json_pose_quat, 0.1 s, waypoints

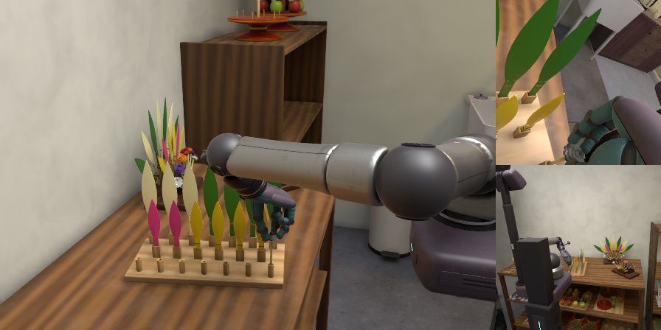R 441 61 124, 0 0 -100, -55 -84 1, 15, tips 13 37 125, 22 67 127, 3 67 126, -10 40 66, -21 39 60. Base. Camera 219 935 619, 27 -89 -35, -96 -29 -1
{"arm": {"position": [0.441, 0.061, 0.124], "rotation": [0.003, 0.958, -0.287, 0.000], "gripper": 0.015, "thumb": [0.013, 0.037, 0.125], "index": [0.022, 0.067, 0.127], "middle": [0.003, 0.067, 0.126], "ring": [-0.010, 0.040, 0.066], "little": [-0.021, 0.039, 0.060]}, "base": [0.000, 0.000, 0.000]}

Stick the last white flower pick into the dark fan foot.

{"arm": {"position": [0.435, 0.025, 0.165], "rotation": [0.003, 0.959, -0.283, -0.001], "gripper": 0.001, "thumb": [0.013, 0.056, 0.118], "index": [0.022, 0.059, 0.125], "middle": [0.004, 0.057, 0.122], "little": [-0.021, 0.040, 0.060]}, "base": [0.000, 0.001, 0.000]}
